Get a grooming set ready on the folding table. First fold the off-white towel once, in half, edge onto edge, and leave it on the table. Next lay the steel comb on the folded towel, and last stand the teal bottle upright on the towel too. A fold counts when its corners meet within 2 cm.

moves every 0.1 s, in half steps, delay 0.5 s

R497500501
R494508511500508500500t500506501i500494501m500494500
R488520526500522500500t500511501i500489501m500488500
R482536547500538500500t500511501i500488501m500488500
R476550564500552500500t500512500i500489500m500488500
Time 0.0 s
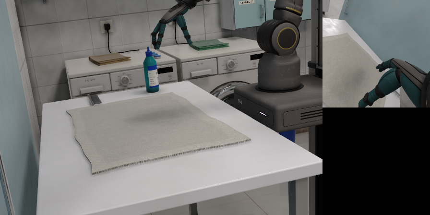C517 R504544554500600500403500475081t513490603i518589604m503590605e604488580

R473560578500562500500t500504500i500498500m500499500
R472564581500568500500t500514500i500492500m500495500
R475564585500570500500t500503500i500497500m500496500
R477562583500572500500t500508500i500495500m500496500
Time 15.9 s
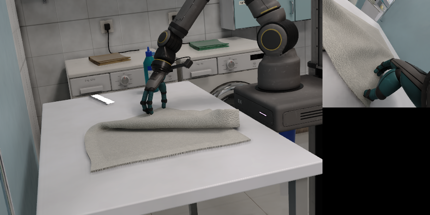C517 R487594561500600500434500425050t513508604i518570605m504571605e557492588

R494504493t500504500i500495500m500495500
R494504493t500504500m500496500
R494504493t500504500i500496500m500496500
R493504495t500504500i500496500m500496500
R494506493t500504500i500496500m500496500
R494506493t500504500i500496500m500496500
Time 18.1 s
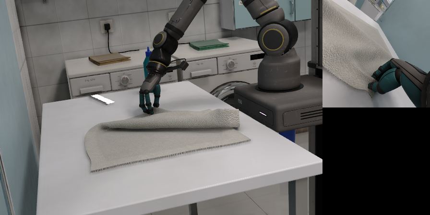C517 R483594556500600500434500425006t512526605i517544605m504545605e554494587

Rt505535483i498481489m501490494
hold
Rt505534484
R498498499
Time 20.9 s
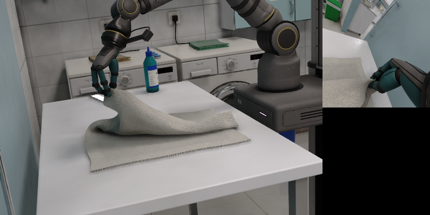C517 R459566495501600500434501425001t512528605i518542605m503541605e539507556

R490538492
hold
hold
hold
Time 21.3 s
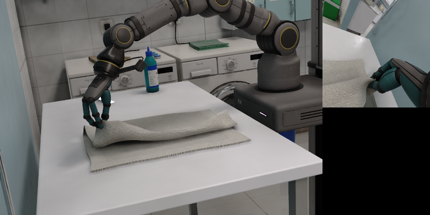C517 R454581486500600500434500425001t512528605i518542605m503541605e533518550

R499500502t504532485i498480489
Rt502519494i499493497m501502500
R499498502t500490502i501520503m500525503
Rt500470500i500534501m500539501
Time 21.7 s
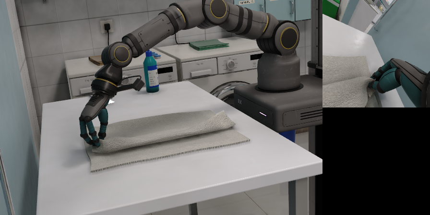C517 R452589483499600499434498425001t512528605i518542605m503541605e531524548

R499498502t501464499i500539499m500535499
R501492503m501520498
R507470509t500488498i500512497m501509498
R517448517500506500500i500503499m500503499
R541436539500518500500
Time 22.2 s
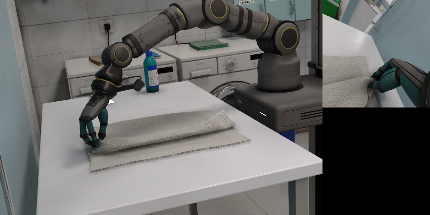C517 R452589483498600499434498425005t512529605i517546606m503548606e531524548

R566440563500534500500
R586458585501546498500t500501500i500499500
R594480602501552498500
R596506609499554497500
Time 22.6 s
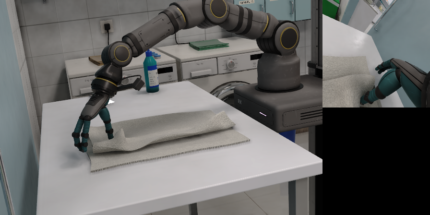C517 R452588484498600499434498425075t513495604i518583606m504582606e531523548

R593524610499554497500
R587540605499550497500
R578548593501544498500
R560554561501532498500
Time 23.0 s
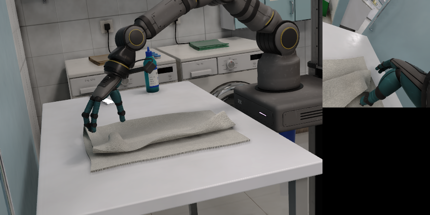C517 R460579491498600499424498435076t512495604i518583605m503583605e541506552

R541556526501520498500
R525548490
R519536467
R518520445
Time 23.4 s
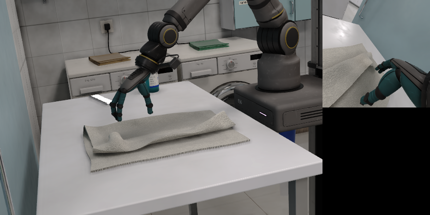C517 R476581508499600499408498460074t512496604i518583605m503583605e558494553

R522508429
R525502415
R527500405
R529500400
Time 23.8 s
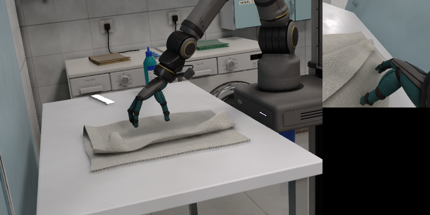C517 R484590515499600499403499474074t512496604i518583605m503583605e564493549

R532500399
R532498399500500500500
R532498399
R530500398
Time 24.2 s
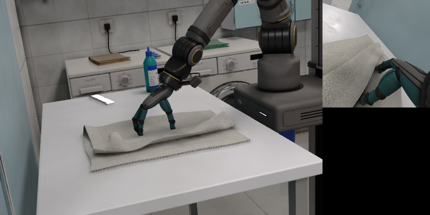C517 R488592503500600500403499474074t512496604i518583605m503583605e568497539

R529494400
R527470412
R523444427
R514430450
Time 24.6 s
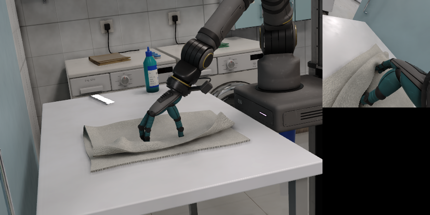C517 R492592488500600500403500474074t512496604i518583605m503583605e571501533

R509432469
R503452486
hold
hold
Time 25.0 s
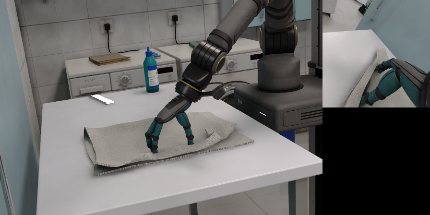C517 R497590470500600500403500474074t512496604i517583605m503583605e574506526

hold
hold
hold
hold
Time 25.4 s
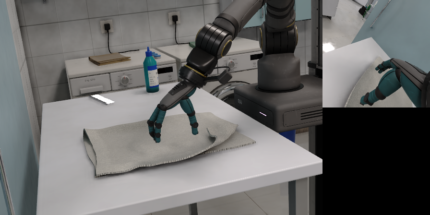C517 R499580465500600500403499474074t512496604i518583605m503583605e575505527

hold
R497498503
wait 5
Re489496507
R503498510t500505500i500495500m500496500
R510492531500494500500t500510500i500490500m500490500
R521486559500488500500t500513500i500488500m500488500
R530486592500482500500t500512500i500488500m500488500
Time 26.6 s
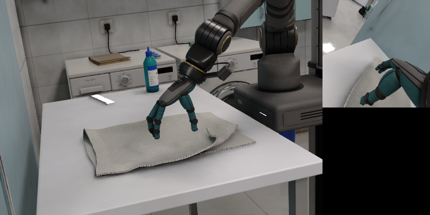C517 R499580465500600500403499474074t512496604i518583605m503583605e575505527

R534492615501478498500t500506500i500497500m500498500
R533510628501476498500t500501500i500499500m500499500
R531530627501474498500t500503500i500497500m500496500
R530548614501478498500t501511499i500492499
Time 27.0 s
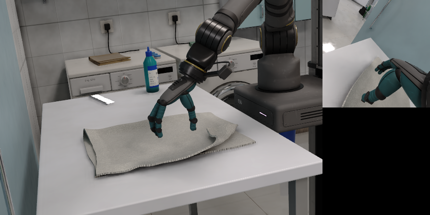C517 R500579467499600500404499473061t512502604i518576605m503577605e574503529

R528558590503482499500t500499500i500499500m500499500
R528560551t500499500i500501500m500499500
R530552518t500497500i500502500m500499500
R536538494500498500500
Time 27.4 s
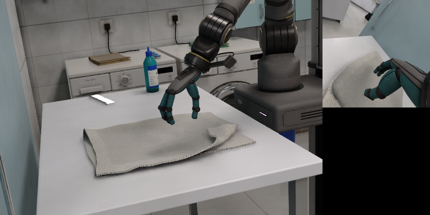C517 R505579487499600499408499460046t513510604i518569605m503570605e577491546

R546522479i500499500
R561510469
R572502461
R583500454
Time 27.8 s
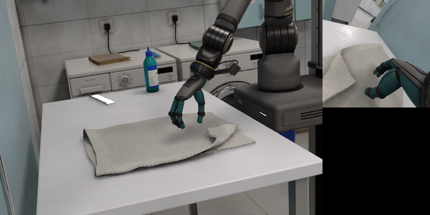C517 R510588498500600500412500453042t513513604i518566605m503567605e578489550

R588498452
R591500451
R591498451
R591498451e548510499
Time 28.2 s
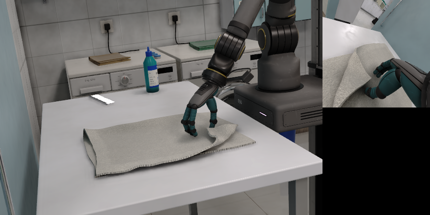C517 R518592495500600500412500452040t513513604i518566605m503566605e583491546

R586490453e538506506
R575464460e522494525
R559440467e509484540
R540428479e493478547
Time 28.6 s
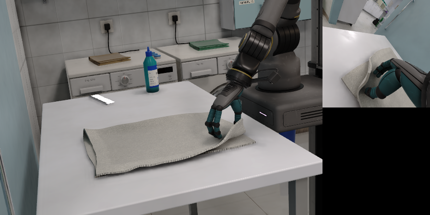C517 R532592487500600500412500452040t513513604i518565605m503566605e593492544

R524436488e487480540
R510458495e488486526
Re493494512
hold
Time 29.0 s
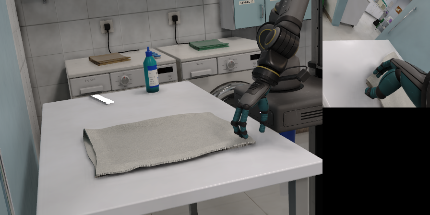C517 R545589479499600500412500452040t513513604i518565605m503566605e600493545

hold
hold
Ri500501500
Rt500496501i500505501m500494498
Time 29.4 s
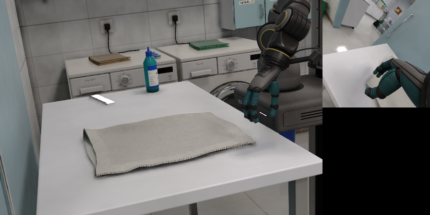C517 R550579477500600500412500452040t513513604i518565605m503566605e599490552

Rt500489501i498513501m500482488
Rt500481500i496518500m501473472
Rt500481498i496517498m502478465
Rt500486498i497511497m501488473
Rm501498484
Rm500499493
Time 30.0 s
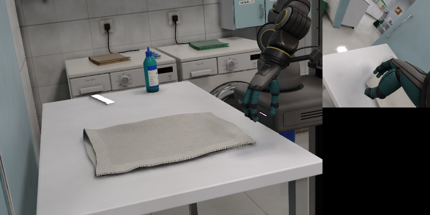C517 R550579477500600500412500452042t513511605i518568606m503562604e599490552

Ri500501500m500500496
hold
hold
R474496514t500504501i500491501
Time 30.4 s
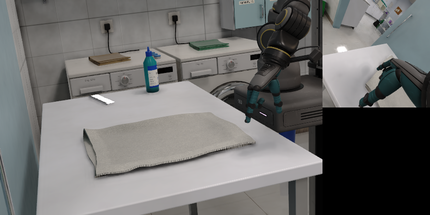C517 R550579477500600500412500452059t513491604i513587604m505536568e599490552

R446494525t500508501i500488497
R412492542502500501500t500511497i500488494
R389490552t500513491i500489487
R377488561504500501500t500512487i500495492
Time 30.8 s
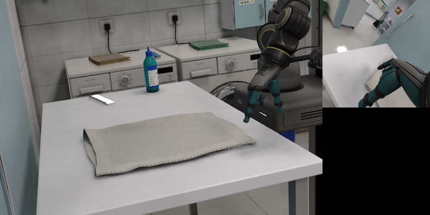C517 R550579477500600500412500452061t513489603i513589604m505536562e599490552

R371488565504500501500t500508490i500497494
R370490569t500504494i500498497
R370490573504498501500t500501501i500498499
R371490576t500506500i501492497m500500498
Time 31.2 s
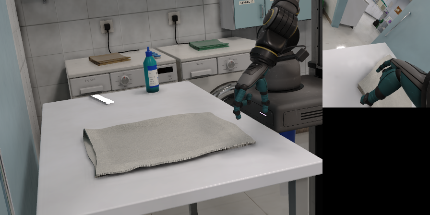C517 R539578482499600501412500452041t513501601i513573598m505536562e594489553

R374490579503498503500t500500499i499500500m501500500
R376490582503500503500t500500498i500501500
R378492587503500503500m500500501
R380492592503500503500
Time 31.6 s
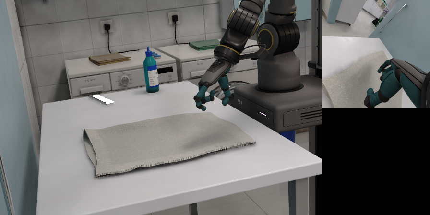C517 R518577492499600503412501452031t513509592i513569592m505536562e585487555

R381494594503500503500
R386494600503500503500
R391496604504500501500
R395498608504498501500
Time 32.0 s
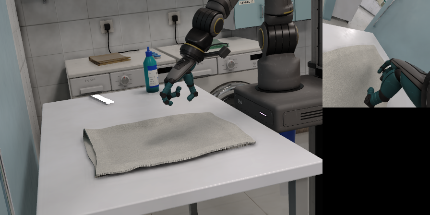C517 R501575503498600504413501451029t513511591i513568591m506536562e579487556

R400498612504498501500
R407500617503498503500
R414500622503500503500
R421502626503500503500
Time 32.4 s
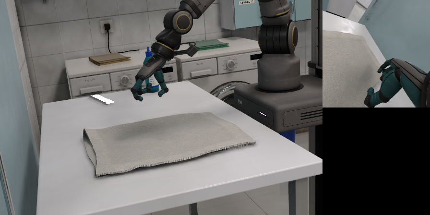C517 R483574518497600506413500451030t513510591i513568592m505536562e570489557

R428504629
R435506634503500503500
R443506637e454524538
R448508639504498501500
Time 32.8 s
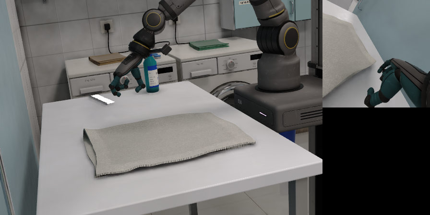C517 R465574538496600508413501451030t513510591i513568592m505536562e557492562

R453508638504498501500
R454508639
R454508639503500503500
R454508639
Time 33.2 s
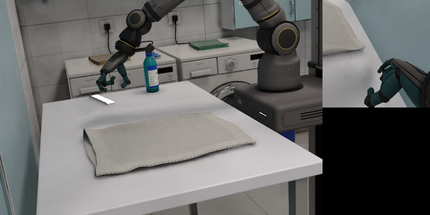C517 R455575556495599510413500451030t513510591i513568592m505536562e551495566

R454510639503500503500
R455520637
R457532631504500501500
R462556618
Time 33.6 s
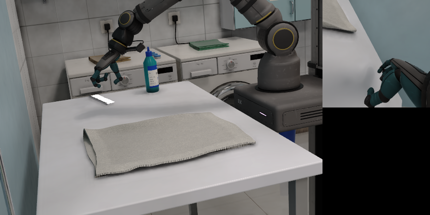C517 R447576581494599511414501450030t513510591i513568592m505536562e542501576

R467574599
R477578573
R484568548
R492544527
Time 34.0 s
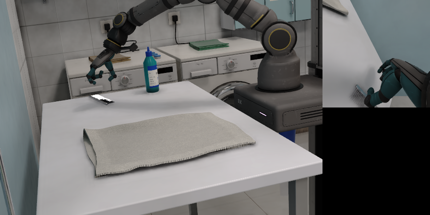C517 R440578601493599513414500450030t513510591i513568592m505536562e536508583

R496524511
hold
hold
hold
